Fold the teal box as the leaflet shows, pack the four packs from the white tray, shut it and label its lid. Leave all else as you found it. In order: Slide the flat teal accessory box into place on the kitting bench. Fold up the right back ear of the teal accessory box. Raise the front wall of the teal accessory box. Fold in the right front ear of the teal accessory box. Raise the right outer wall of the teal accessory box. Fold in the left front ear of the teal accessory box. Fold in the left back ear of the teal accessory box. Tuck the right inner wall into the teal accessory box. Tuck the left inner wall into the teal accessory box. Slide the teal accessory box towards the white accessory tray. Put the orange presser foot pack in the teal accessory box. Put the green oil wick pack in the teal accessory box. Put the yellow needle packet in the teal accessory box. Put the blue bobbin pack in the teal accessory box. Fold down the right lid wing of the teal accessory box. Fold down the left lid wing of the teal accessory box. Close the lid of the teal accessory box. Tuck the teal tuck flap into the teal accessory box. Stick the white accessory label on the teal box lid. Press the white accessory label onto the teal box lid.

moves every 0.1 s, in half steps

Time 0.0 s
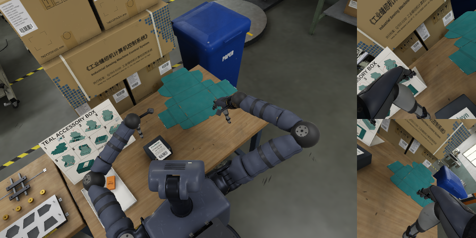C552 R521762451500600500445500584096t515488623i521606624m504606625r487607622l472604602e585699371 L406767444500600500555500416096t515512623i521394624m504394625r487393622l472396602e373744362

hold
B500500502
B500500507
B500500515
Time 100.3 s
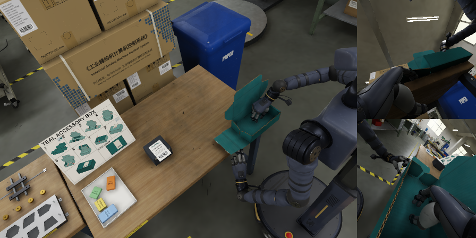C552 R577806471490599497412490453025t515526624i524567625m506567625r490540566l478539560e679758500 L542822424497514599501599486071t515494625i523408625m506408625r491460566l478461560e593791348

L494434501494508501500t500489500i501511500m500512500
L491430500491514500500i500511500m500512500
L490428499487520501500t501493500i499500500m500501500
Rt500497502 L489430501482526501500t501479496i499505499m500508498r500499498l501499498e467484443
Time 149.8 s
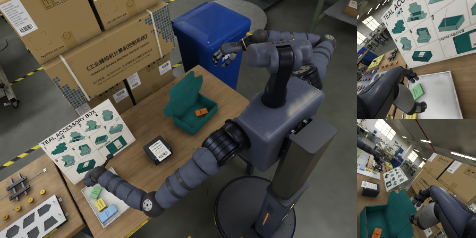C552 R524715495450587499413450497025t515527624i524567625m506567625r490540566l478539560e646705495 L354790381500600500592500462060t515490624i523416625m506416625r490460566l478461560e444730330

L434526457498488501500
L471514482498494501500
L494502497
hold
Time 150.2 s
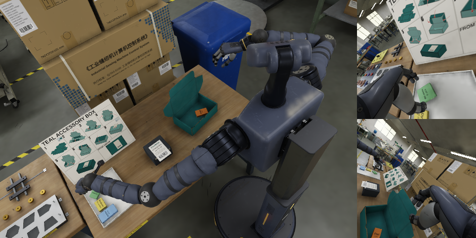C552 R524716495450587498413450497025t515527624i524567625m506567625r490540566l478539560e646705495 L345794375500600500594500467060t515490624i523416625m506416625r490460566l478461560e441731338

hold
hold
L498524501
L500546500
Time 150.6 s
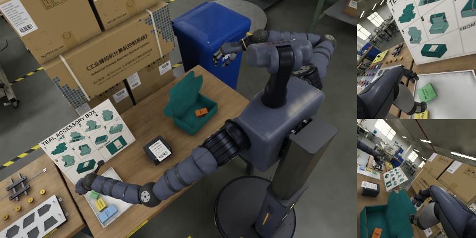C552 R524715495450587499413450497025t515527624i524567625m506567625r490540566l478539560e646705495 L345795375500600500594500467060t515490624i523416625m506416625r490460566l478461560e441731339

L501548502
L500536500
L500530500
L500526500
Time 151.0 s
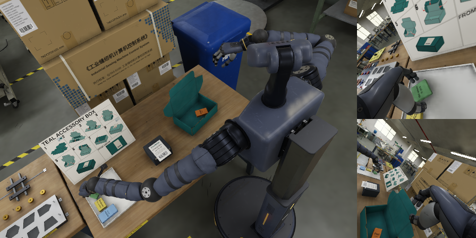C552 R524716495450587498413450497025t515527624i524567625m506567625r490540566l478539560e646705495 L345804375500600500594500467060t515490624i523416625m506416625r490460566l478461560e441734345

L500516500
hold
hold
L500500500
Lt500496500i500504500m500504500
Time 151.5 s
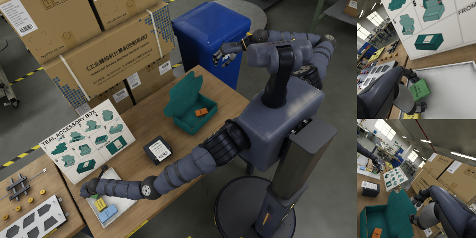C552 R524716495450587498413450497025t515527624i524567625m506567625r490540566l478539560e646705495 L345806375500600500594500467059t515490624i523416625m506416625r490460566l478461560e441734346

Li500505500m500505500
Lt500495500i500505500
Lt500496500i500505500m500505500
Lt500496500i500505500m500505500
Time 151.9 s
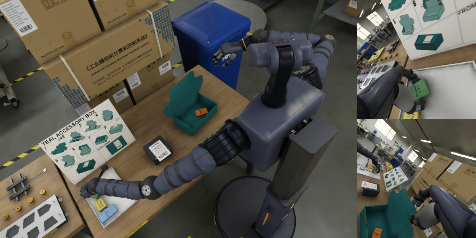C552 R524716495450587498413450497025t515527624i524567625m506567625r490540566l478539560e646705495 L345806375500600500594500467048t515486624i523423625m506423625r490460566l478461560e441734346

Lt500496500i500505500m500505500
Lt500496500i500505500m500505500
Lt500501500i500505500m500505500
Lt500497500i500501500m501500500
Lt500492499i500501499m500501499r500500499l501500498
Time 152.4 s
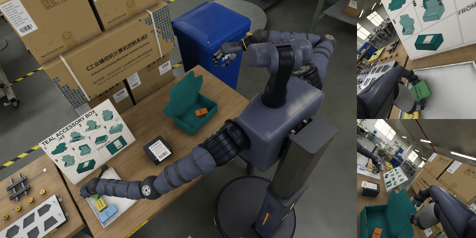C552 R524716495450587498413450497025t515527624i524567625m506567625r490540566l478539560e646705495 L345806375500600500594500467044t515486625i524427626m506427625r490460566l478461560e441734346

Lt501486498i500503499m500502499r500500497
Lm500504499l501500497
Lt501488498i499507499m500507498r500500497
Lr500500497l501500497
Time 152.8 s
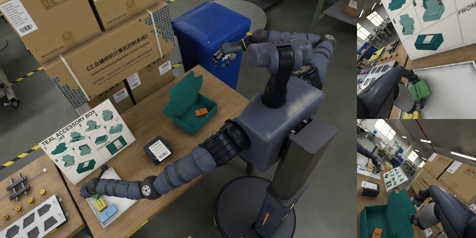C552 R524716495450587498413450497025t515527624i524567625m506567625r490540566l478539560e646705495 L345806375500600500594500467041t515482624i524426625m506426625r490460563l479461557e441734346

Lr500500497
Lr500500497l500500498
Lr500500497l500500498
hold
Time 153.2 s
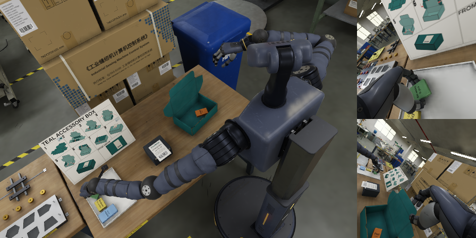C552 R524716495450587498413450497025t515527624i524567625m506567625r490540566l478539560e646705495 L345806375500600500594500467041t515483624i523427625m506427625r491460559l479461554e441734346

L500496500r500499498l500499498
L500478500
L502454499
L509434504r499499499l500499499
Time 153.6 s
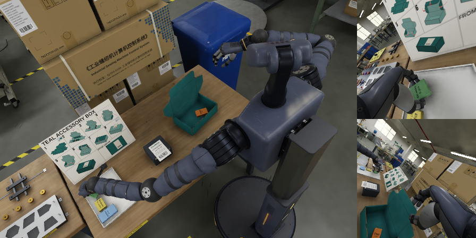C552 R524716495450587498413450497025t515527624i524567625m506567625r490540566l478539560e646705495 L345802375500600500594500467041t515483624i523427625m506427625r491459557l479460552e441733342

L523426512502502499500
L552442530
L581464548500504500500r500499499l500499499
L592478556
